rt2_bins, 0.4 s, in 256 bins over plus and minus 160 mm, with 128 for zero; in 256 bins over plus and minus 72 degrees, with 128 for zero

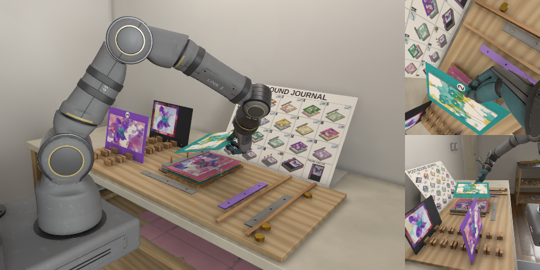R 494 -109 973, 33 90 -27, 18 -34 -92, 0, tips 14 37 104, 18 45 105, 2 44 105. Base. Camera -280 -631 1254, 75 60 -28, 64 -77 5

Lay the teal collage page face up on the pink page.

0 125 122 103 135 136 118 255 128 128 128 128 128 128 128 128 128 128 128 128
